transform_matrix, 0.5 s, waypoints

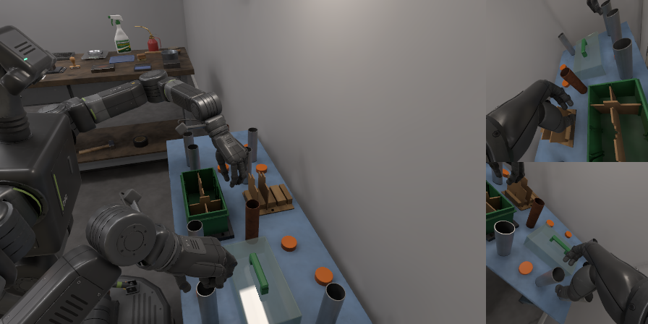R 407 -346 171, 0 0 -100, 98 17 0, 51, tips 15 13 124, 24 80 126, 6 80 125, -10 41 66, -22 39 59. L 530 -26 139, 1 -4 -100, -50 86 -4, 15, tips 15 -32 124, 24 -62 126, 6 -62 125, -10 -40 66, -21 -39 59. Base. Camera 398 -667 659, 21 79 -57, 97 -26 0
right matrix: -0.174 0.985 -0.001 0.407 0.985 0.174 -0.001 -0.346 -0.001 -0.001 -1.000 0.171; gripper: 0.051; thumb: 0.015 0.013 0.124; index: 0.024 0.080 0.126; middle: 0.006 0.080 0.125; ring: -0.010 0.041 0.066; little: -0.022 0.039 0.059
left matrix: -0.865 -0.501 0.011 0.530 -0.501 0.865 -0.038 -0.026 0.010 -0.038 -0.999 0.139; gripper: 0.015; thumb: 0.015 -0.032 0.124; index: 0.024 -0.062 0.126; middle: 0.006 -0.062 0.125; ring: -0.010 -0.040 0.066; little: -0.021 -0.039 0.059
base: 0.000 0.000 0.000

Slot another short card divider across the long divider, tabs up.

right matrix: -0.174 0.985 -0.001 0.407 0.985 0.174 0.000 -0.346 0.000 -0.001 -1.000 0.171; gripper: 0.052; little: -0.021 0.039 0.059
left matrix: -0.443 -0.897 0.012 0.594 -0.897 0.443 -0.010 0.004 0.004 -0.015 -1.000 0.151; ring: -0.010 -0.041 0.066
